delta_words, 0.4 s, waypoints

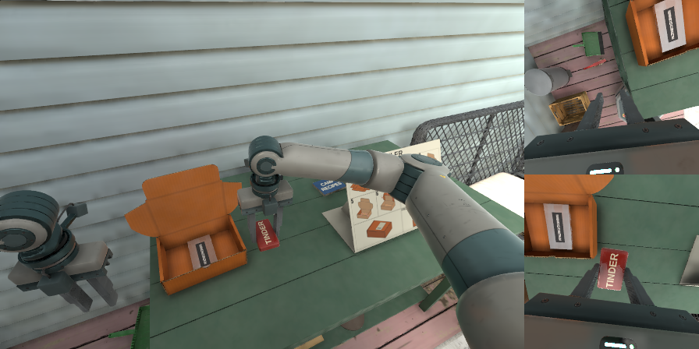R 8 517 404, 1 100 -1, 95 0 31, 57. L -351 512 222, 0 100 0, 97 0 23, 40. Base. Camera 650, 0 60 80, 100 0 0

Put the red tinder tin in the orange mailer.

R left 192 down 20 away 3 ccw 6 close 10 L left 1 tipaway 0 B500500500
